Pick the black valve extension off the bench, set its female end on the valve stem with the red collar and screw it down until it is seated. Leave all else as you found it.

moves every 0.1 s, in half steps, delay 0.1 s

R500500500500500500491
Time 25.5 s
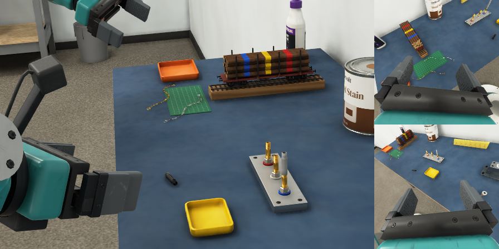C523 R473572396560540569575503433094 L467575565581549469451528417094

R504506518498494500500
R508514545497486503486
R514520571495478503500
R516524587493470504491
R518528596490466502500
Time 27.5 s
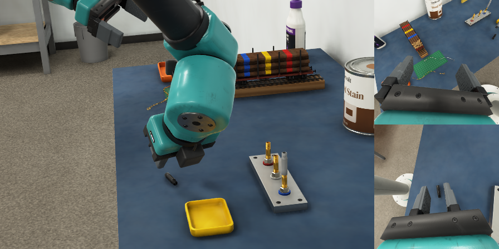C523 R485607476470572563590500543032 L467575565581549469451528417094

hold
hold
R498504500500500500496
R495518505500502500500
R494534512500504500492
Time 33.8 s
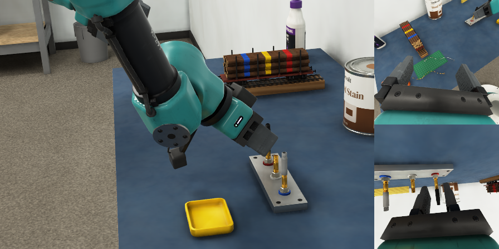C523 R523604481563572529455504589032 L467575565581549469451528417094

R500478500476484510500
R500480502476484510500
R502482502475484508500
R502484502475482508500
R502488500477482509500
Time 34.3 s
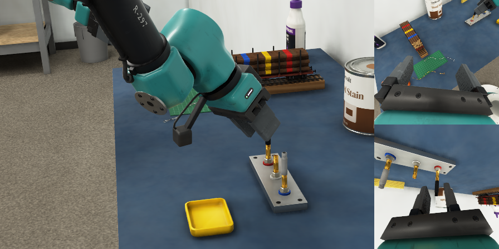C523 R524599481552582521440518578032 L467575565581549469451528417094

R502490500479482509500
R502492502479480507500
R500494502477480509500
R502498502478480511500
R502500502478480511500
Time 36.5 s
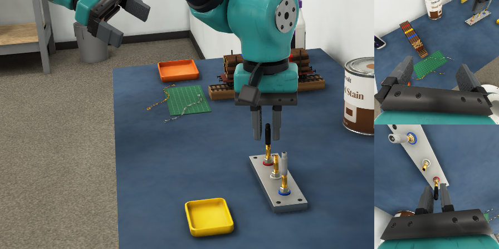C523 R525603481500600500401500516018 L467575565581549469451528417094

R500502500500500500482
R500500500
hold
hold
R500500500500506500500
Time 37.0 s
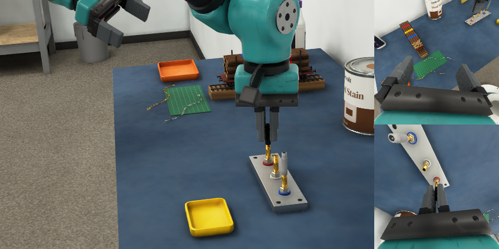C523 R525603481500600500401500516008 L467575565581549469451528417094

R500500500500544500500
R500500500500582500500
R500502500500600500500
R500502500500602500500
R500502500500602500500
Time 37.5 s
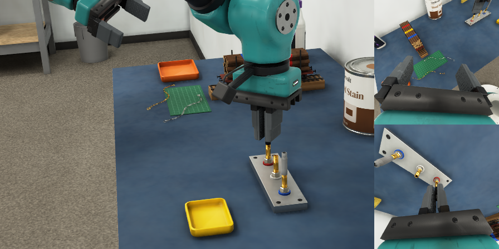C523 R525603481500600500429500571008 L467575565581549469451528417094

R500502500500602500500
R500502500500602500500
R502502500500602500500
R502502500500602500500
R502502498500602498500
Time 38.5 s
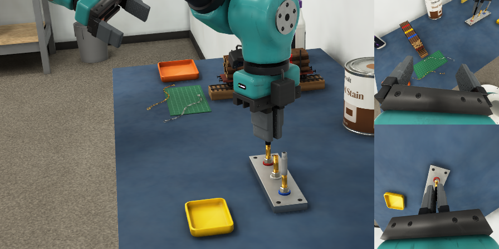C523 R525603482500600500592500538008 L467575565581549469451528417094

R500502498500602500500
R500500498498602500500
R500500498498596500500
R499500496500558500500
R499500496500520500500
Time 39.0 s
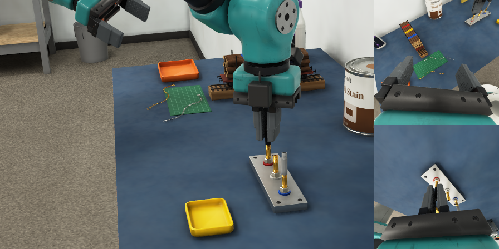C523 R525603482500600500587500450008 L467575565581549469451528417094

hold
hold
R500500498500498500510
R500500498500498500508
hold
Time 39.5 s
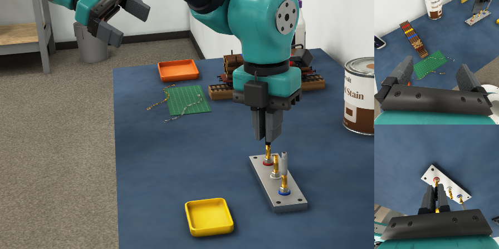C523 R525603481500600500585500447017 L467575565581549469451528417094

R498500500498500500500
R500500500498494500500 L500500500
R500500500500456500500
R500500500500416500500
R500500500500398500500
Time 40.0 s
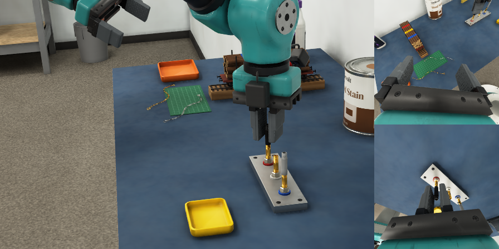C523 R525603481500600500595500468016 L467575565581549469451528417094

R500500500500396500500
R500500500500398500500
R500500500500396500500
R500500500498396500500
R500500500498396500500
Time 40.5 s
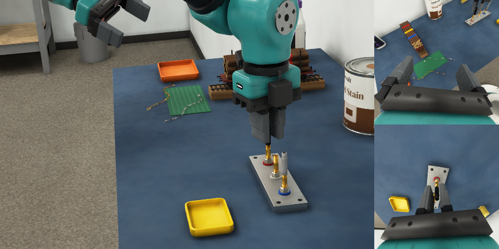C523 R525603481500600500578500562016 L467575565581549469451528417094

R500500502500398500500
R500500500500398500500
R500500500500396500500
R500500500500396500500
R500500500498398500500
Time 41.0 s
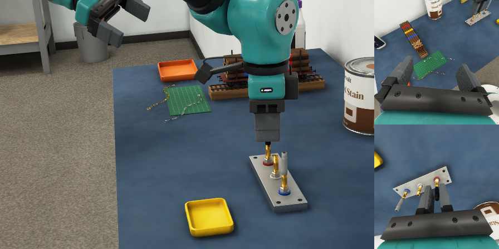C523 R525603482500600500490500600016 L467575565581549469451528417094

R500500500498398500500
R500500500500396500500
R500500500500396500500
R500498500500396500500
R500500500500396500500
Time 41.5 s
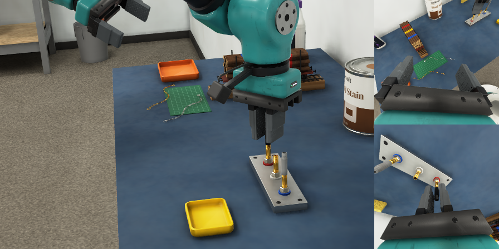C523 R525603481500600500412500547016 L467575565581549469451528417094

R500500500500396500500
R500500500498396500500
R500500500500396500500
R500500500500396500500
R500500500500396498500
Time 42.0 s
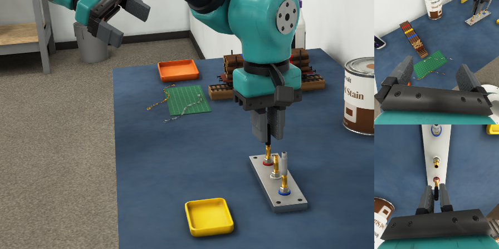C523 R525603481500600500413500451016 L467575565581549469451528417094

R500500502500398500500
R500500500500396500500
R500500500500396500500
R500498500500396500500
R500500500500396500500
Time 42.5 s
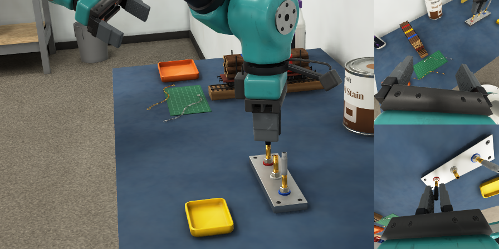C523 R525603482500600500494500400016 L467575565581549469451528417094

R500500500500398500500
R500500500500426500500
R500500500500466500500
hold
R500500500500500500484
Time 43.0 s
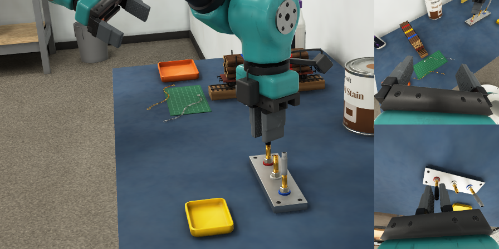C523 R525603482500600500555500417016 L467575565581549469451528417094

hold
hold
hold
hold
hold
R500500500500544500500
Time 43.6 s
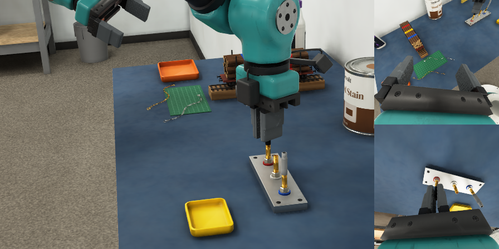C523 R525603482500600500555500416008 L467575565581549469451528417094

R500500500500588500500
R500500500500602500500
R500500500500604500500
R500500500500602500500
R500500500500602500500
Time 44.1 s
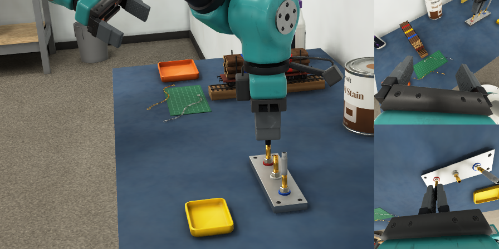C523 R525603482500600500475500403008 L467575565581549469451528417094

R500500500500604500500
R500500500500606500500
R500500500500604500500
R500500500500602500500
R500500500500602500500
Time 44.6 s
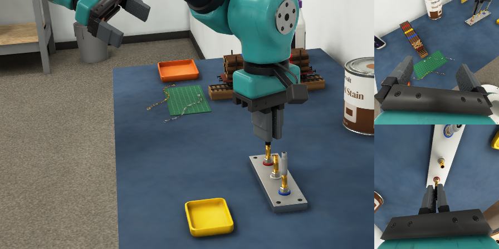C523 R525603482500600500405500468008 L467575565581549469451528417094

R500500500500604500500
R500500500500604500500
R500500500500604500500
R500500500502604500500
R500500500502604500500
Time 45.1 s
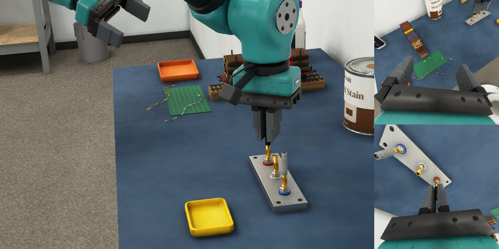C523 R525603482500600500422500562008 L467575565581549469451528417094

R500500500500602500500
R500500500500604500500
R500500500502604500500
R500500500502604500500
R500500500500602500500
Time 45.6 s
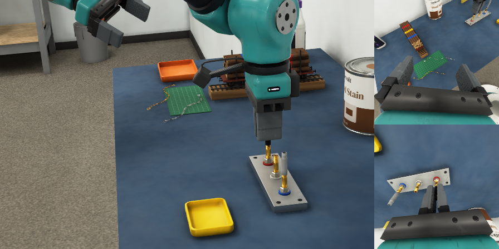C523 R525603482500600500509500600008 L467575565581549469451528417094

R500500500500604500500
R500500500502602500500
R500500500502604500500
R500500500500604500500
R500500500500604500500
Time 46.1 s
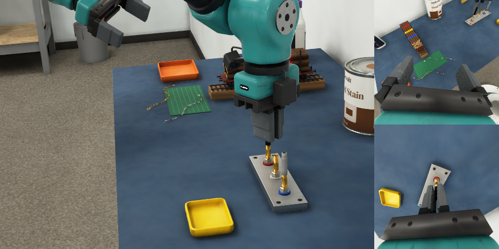C523 R525603482500600500589500546008 L467575565581549469451528417094

R500500500502602500500
R500500500502602500500
R500500500500604500500
R500500500500576500500
R500500500500532500500
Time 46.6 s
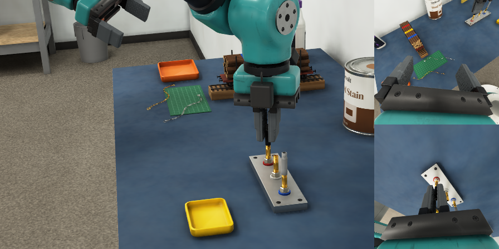C523 R525603481500600500589500454008 L467575565581549469451528417094

hold
hold
R500500500500500500510
R500500500500500500508
hold
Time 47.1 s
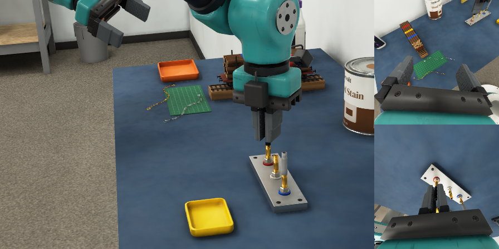C523 R525603481500600500585500447015 L467575565581549469451528417094

hold
R500500500500490500500
R500500500500452500500
R500500500500414500500
R500500500500398500500
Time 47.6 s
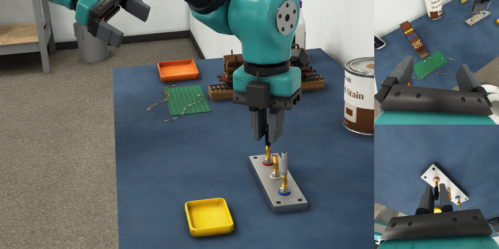C523 R525603481500600500595500470016 L467575565581549469451528417094

R500500500500398500500
R500500500500396500500
R500500500500396500500
R500500500500398500500
R500500500500396500500
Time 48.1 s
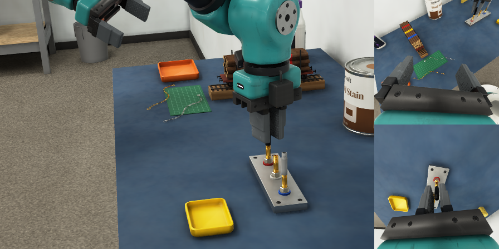C523 R525603481500600500577500564016 L467575565581549469451528417094

R500500500500396500500
R500500500500396500500
R500500500500396498500
R500500500500396498500
R500498502498398500500
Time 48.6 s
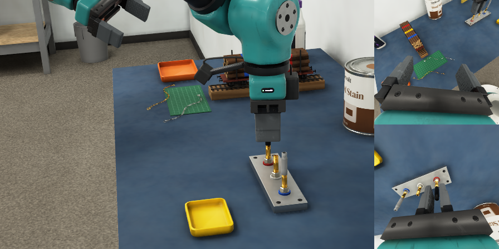C523 R525603481500600500488500599016 L467575565581549469451528417094

R500500502498398500500
R500500500500396500500
R500500498500398500500
R500500500500398500500
R500500500500396500500
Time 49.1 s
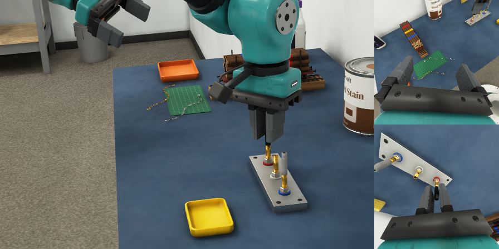C523 R525603482500600500411500545016 L467575565581549469451528417094

R500500500500396500500
R500500500498396500500
R500500500498396500500
R500500500500398500500
R500500500500396500500
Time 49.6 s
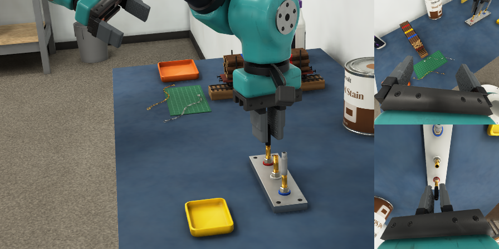C523 R525603482500600500414500449016 L467575565581549469451528417094

R500500500500396500500
R500500500500398500500
R500500500500398500500
R500500500500396500500
R500500500500396500500
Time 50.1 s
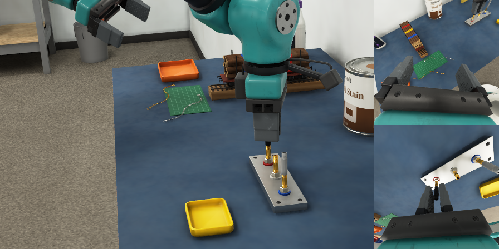C523 R525603482500600500495500400016 L467575565581549469451528417094

R500500500500398500500
R500500500500428500500
R500500500500470500500
hold
R500500500500500500484
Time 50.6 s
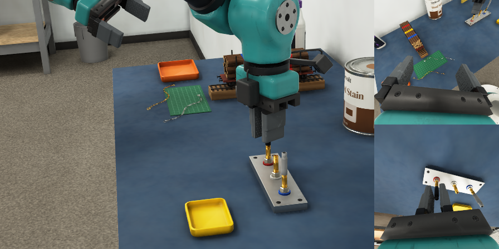C523 R525603482500600500555500417016 L467575565581549469451528417094

hold
hold
hold
hold
hold
R500500500500544500500
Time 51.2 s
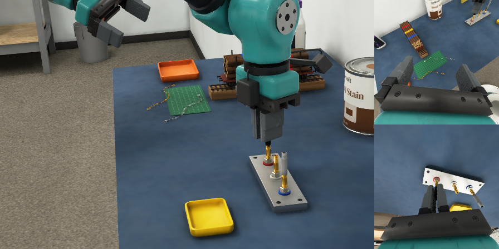C523 R525603482500600500555500417008 L467575565581549469451528417094

R500500500500590500500
R500500500500602500500
R500500500500602500500
R500500500500604500500
R500500500500604500500
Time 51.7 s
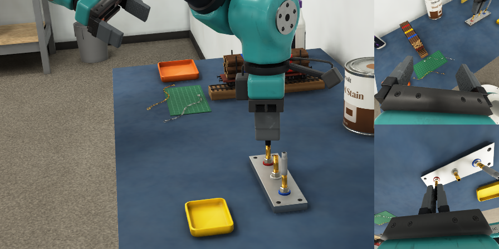C523 R525603482500600500466500406008 L467575565581549469451528417094

R500500500500604500500
R500500500500604500500
R500500500500602500500
R500500500500602500500
R500500500500604500500
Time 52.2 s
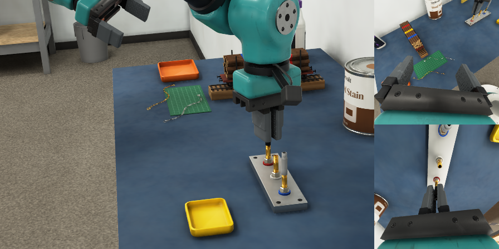C523 R525603482500600500403500478008 L467575565581549469451528417094

R500500500500604500500
R500500500500604500500
R500500500500602500500
R500500500500604500500
R500500500500604500500
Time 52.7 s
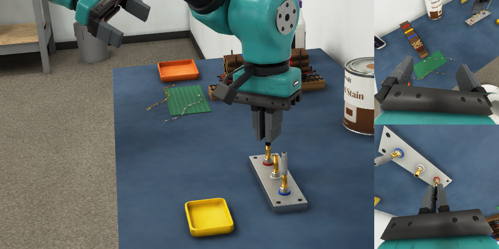C523 R525603482500600500428500570008 L467575565581549469451528417094

R500500500502602500500
R500500500502604500500
R500500500500604500500
R500500500500604500500
R500500500500602500500
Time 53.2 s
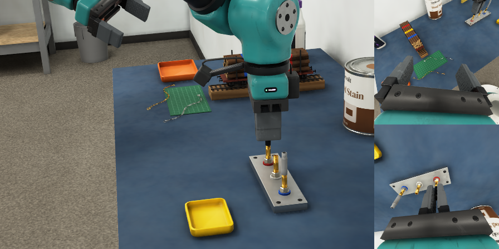C523 R525603482500600500519500598008 L467575565581549469451528417094

R500500500502604500500
R500500500502604500500
R500500500500604500500
R500500500500602500500
R500500500500604500500
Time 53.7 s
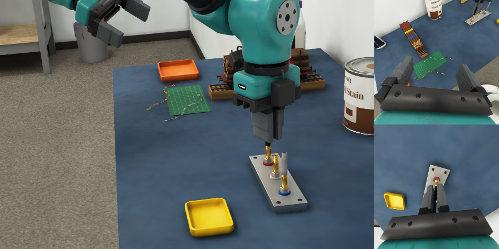C523 R525603482500600500593500537008 L467575565581549469451528417094

R500500500502604500500
R500500500500604500500
R500500500500602500500
R500500500500576500500
R500500500500534500500
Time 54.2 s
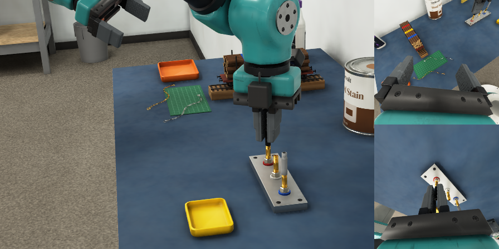C523 R525603482500600500587500450008 L467575565581549469451528417094

hold
hold
R500500500500500500510
R500500500500500500508
hold
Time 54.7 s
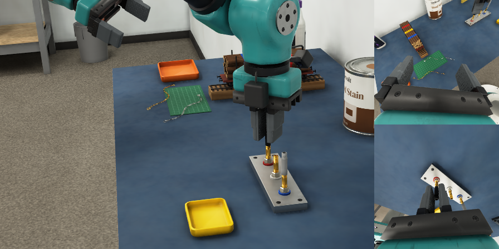C523 R525603482500600500585500447016 L467575565581549469451528417094

hold
R500500500500490500500
R500500500500452500500
R500500500500414500500
R500500500500398500500
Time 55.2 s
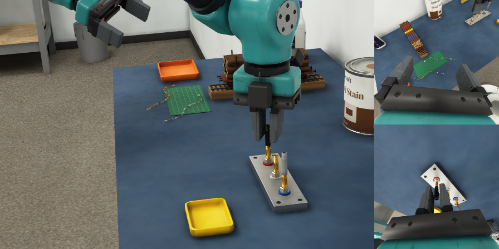C523 R525603482500600500598500480016 L467575565581549469451528417094

R500500500500396500500
R500500500500398500500
R500500500500398500500
R500500500500396500500
R500500500500396500500
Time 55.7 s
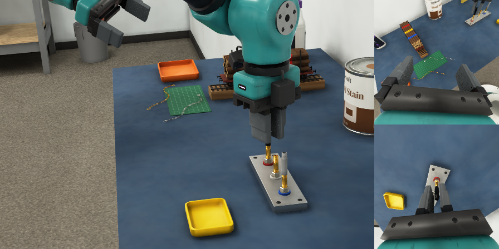C523 R525603482500600500571500571016 L467575565581549469451528417094

R500500500500396500500
R500500500500396500500
R500500500500398500500
R500500500500396500500
R500500500500396500500
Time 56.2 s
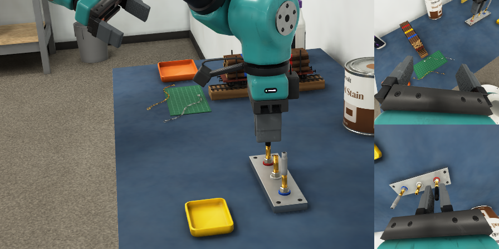C523 R525603482500600500479500598016 L467575565581549469451528417094

R500500500500396500500
R500500500500396500500
R500500500500396498500
R500500500500396498500
R500500500498398500500
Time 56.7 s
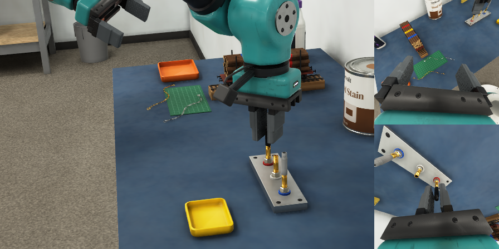C523 R525603481500600500406500535016 L467575565581549469451528417094

R500500500498398500500
R500500502500396500500
R500500500500396500500
R500500500500396500500
R500500500500396500500
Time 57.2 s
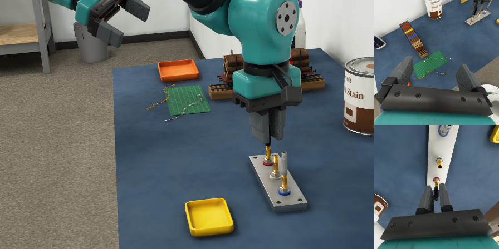C523 R525603482500600500420500441016 L467575565581549469451528417094

R500500500500398500500
R500500500500398500500
R500500500500396500500
R500500500500396500500
R500500500500396500500
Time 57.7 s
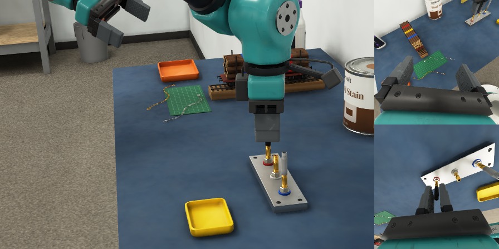C523 R525603482500600500506500400016 L467575565581549469451528417094

R500500500500398498500
R500500500500430498500
R500500500500472500500
hold
R500500500500500500484
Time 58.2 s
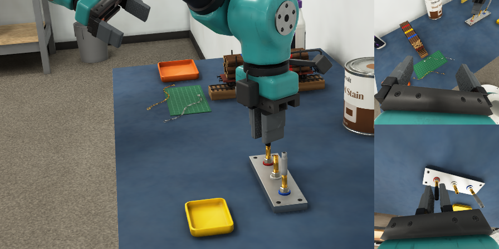C523 R525603482500600500555500416016 L467575565581549469451528417094

hold
hold
hold
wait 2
R500500500500544500500
R500500500500588500500
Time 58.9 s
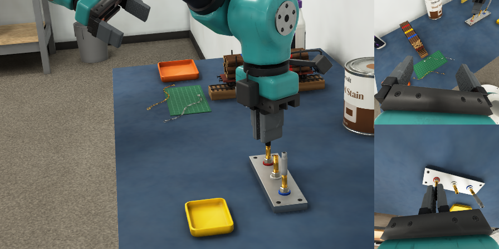C523 R525603482500600500551500414008 L467575565581549469451528417094

R500500500500602500500
R500500500500602500500
R500500500500604500500
R500500500500604500500
R500500500500602500500
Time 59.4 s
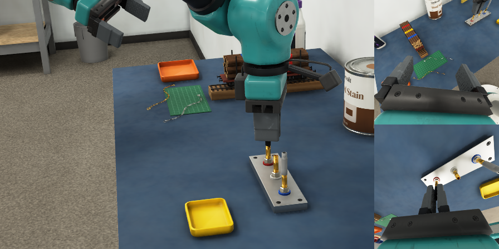C523 R525604482500600500456500410008 L467575565581549469451528417094

R500500500500604500500
R500500500500604500500
R500500500500604500500
R500500500500604500500
R500500498502604500500
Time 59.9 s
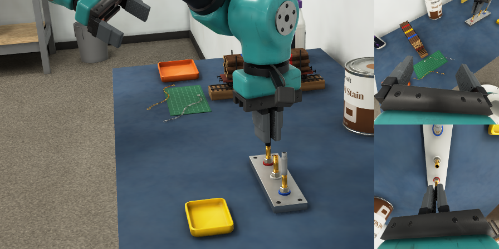C523 R525604482500600500401500487008 L467575565581549469451528417094

R500500498502604500500
R500500500500602500500
R500500500500604502500
R500500500500602502500
R500500498500602500500
